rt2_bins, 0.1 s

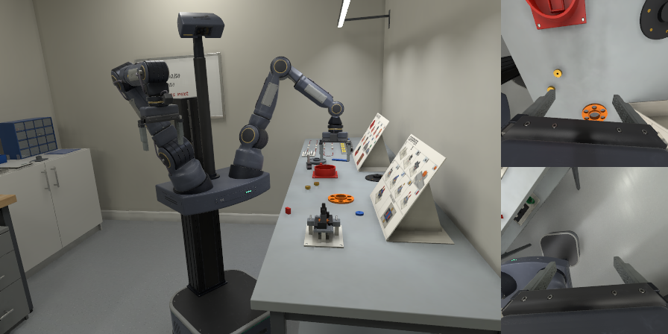R 269 -343 329, 0 0 -100, 0 -100 0, 110. L 331 456 138, 6 -12 -99, 89 46 0, 110. Base. Camera 1302 -805 511, -76 60 -25, 63 78 -6

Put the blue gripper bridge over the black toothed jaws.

0 128 128 128 128 128 128 0 115 146 128 133 130 127 0 128 128 128
